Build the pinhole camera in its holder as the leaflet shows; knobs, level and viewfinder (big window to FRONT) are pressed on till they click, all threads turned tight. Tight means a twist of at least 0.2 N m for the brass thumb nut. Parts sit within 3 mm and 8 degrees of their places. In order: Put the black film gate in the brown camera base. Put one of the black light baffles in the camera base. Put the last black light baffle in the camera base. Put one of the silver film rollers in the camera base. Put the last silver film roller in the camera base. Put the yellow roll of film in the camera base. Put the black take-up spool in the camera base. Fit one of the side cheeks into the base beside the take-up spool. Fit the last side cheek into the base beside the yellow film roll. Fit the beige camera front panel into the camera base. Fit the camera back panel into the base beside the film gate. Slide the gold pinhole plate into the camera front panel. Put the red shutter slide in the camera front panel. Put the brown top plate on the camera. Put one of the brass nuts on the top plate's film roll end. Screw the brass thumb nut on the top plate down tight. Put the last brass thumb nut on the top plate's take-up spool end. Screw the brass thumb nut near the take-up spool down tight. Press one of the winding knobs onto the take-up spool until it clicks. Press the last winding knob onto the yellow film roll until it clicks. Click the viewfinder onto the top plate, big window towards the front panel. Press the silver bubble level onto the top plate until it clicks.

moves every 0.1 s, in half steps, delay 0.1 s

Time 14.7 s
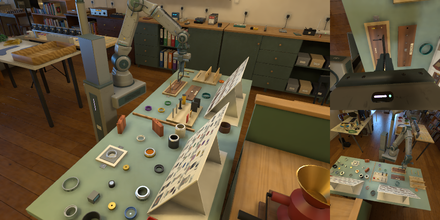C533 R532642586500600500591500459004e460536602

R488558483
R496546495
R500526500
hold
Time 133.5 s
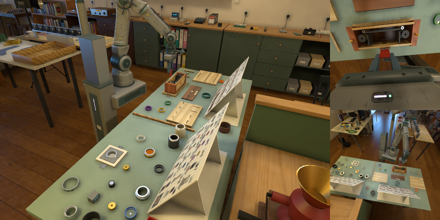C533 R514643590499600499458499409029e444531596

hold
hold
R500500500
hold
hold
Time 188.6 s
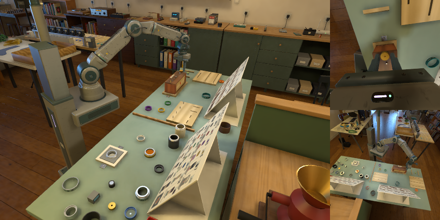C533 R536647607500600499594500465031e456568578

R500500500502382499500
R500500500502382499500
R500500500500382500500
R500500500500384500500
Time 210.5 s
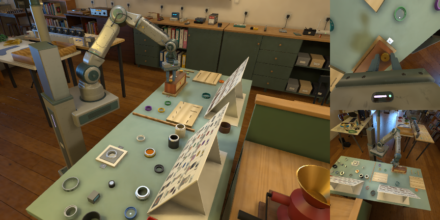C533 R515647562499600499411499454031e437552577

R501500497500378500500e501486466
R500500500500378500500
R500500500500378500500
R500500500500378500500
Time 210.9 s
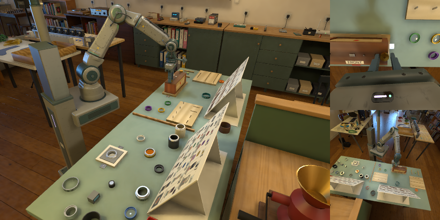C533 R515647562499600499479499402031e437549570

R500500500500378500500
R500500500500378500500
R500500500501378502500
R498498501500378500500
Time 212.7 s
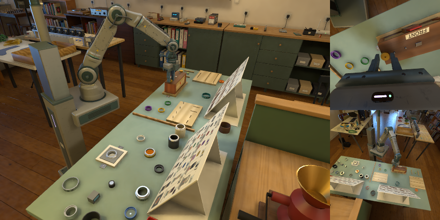C533 R515647562499600499564501577031e440545550

R500500500500502500469
hold
R500500500500500500500
hold
R500500500500508500500
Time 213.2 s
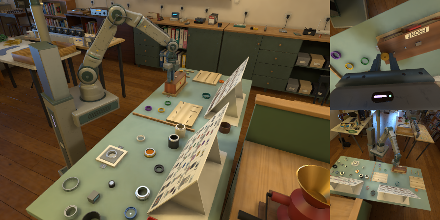C533 R515647562499600499564501577023e440545550

R500500500500548500500
R500500500500592500500
R500500500500616500500
R500500500500620500500
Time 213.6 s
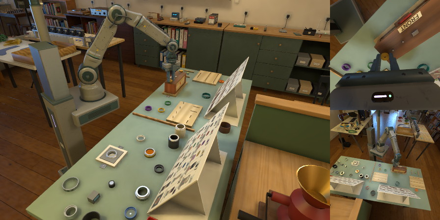C533 R515647562499600500590501543023e439545552

R500500500500620500500e495504535
R500502500498620501500
R500502500498620501500
R502500499500620500500
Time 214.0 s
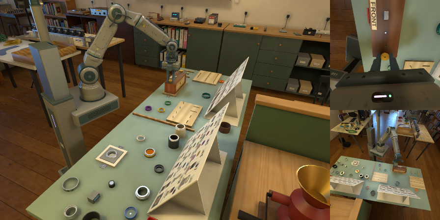C533 R515647562499600499592500460023e438546559

R502502499500622500500
R502502499499622498500
R502502499499620498500
R502502499500620500500
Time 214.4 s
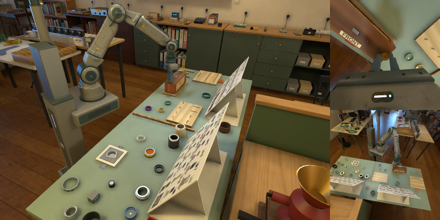C533 R514647562500600499529500404023e438547565

R502502499500622500500
R502502499500622500500
R501502497500620500500e498518543
R501502497500620500500
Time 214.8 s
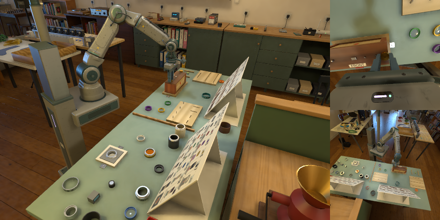C533 R515647562499600500446499416023e437549571

R501502497497622499500
R501502497497622499500
R501502497500620500500
R501502496500620500500
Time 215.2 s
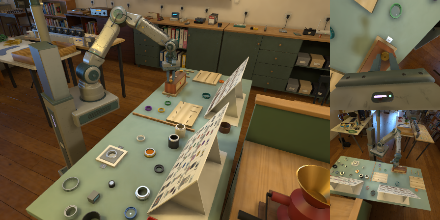C533 R515647562499600499401499487023e437553580

R501502496499622498500
R499502496497622499500e500534549
R499502496498620501500
R499502496498612501500
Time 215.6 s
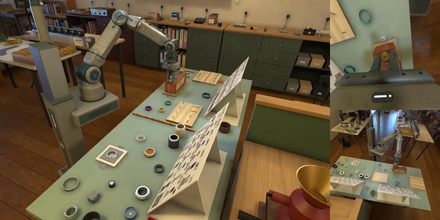C533 R515647562499600500425500567023e437559589

R499502496500574500500
hold
hold
R499502496498500501500
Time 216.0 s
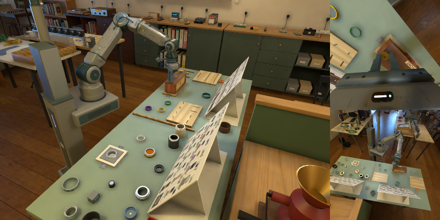C533 R515647562500600500461500592023e437563594

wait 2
R499502498498498501510
R499502498498498501508
R499500498500492500500
R497500499500454500500
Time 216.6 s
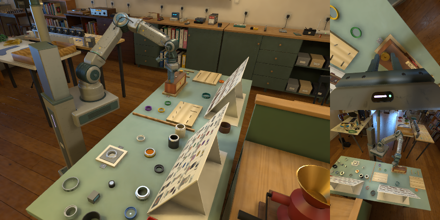C533 R515648562499600499461501592032e437563594

R497498499500410500500e497476473
R499498498500386500500
R500500500501382502500
R500500500498382501500
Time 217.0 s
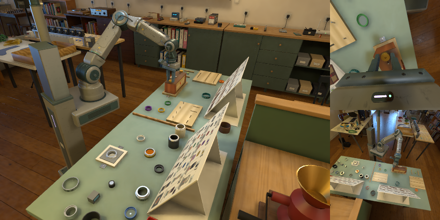C533 R515647562500600499420500560031e437559589

R500500500500382500500
R498498501500382500500
R499498498501382502500
R500500500501382502500
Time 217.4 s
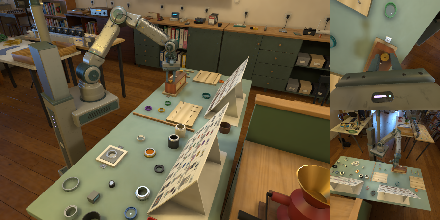C533 R515648561500600499402500480031e436553580

R500500500500382500500
R500500500500382500500e500486468
R500498500500382500500
R500500500500382500500
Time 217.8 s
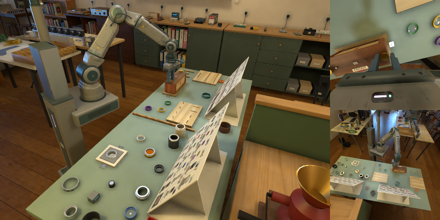C533 R514647561499600499451499413031e437549572

R500500500500382500500
R500500500500382500500
R501500502500382500500
R500500500500382500500
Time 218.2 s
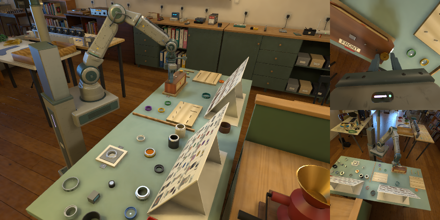C533 R515647562500600499532500405031e437547565

R498500501500382500500
R500500500500382500500
R500500500500382500500
R500500500500382500500e504498480
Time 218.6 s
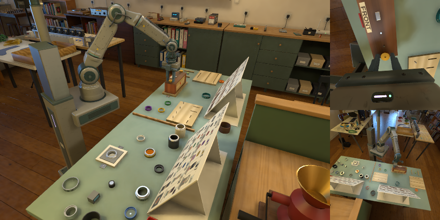C533 R515648562500600499592500461031e438546558

R500500500500382500500
R498500501500382500500
R499498498500382500500
R499498498500382500500
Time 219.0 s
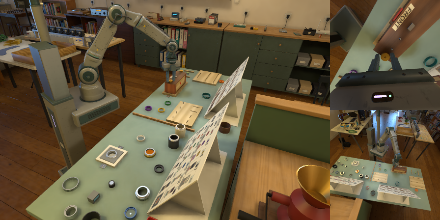C533 R515648562499600499590501543031e439545553

R500500500500390500500
R501500502500428500500
R500500500500470500469
hold
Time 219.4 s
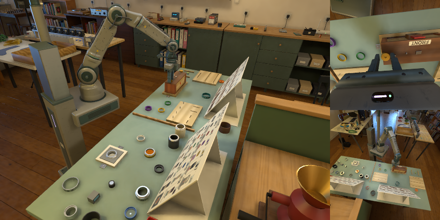C533 R515647561499600499539501592031e440545549

hold
hold
R499500498500510500500
R499500498500550500500
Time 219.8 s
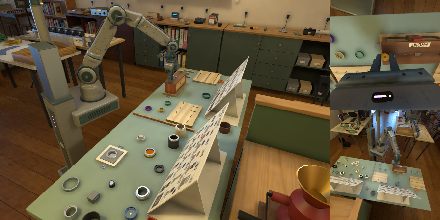C533 R515647562499600499536501593023e440545548

R499502498500594500500
R499502498500618500500
R499502498500622500500
R499502498500622500500
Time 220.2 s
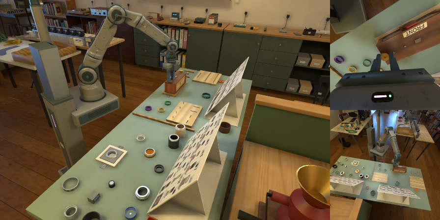C533 R515647562499600499579501561023e439545552

R499502498500622500500
R499502498500622500500e495504535
R499502496500622500500
R499502496498622501500
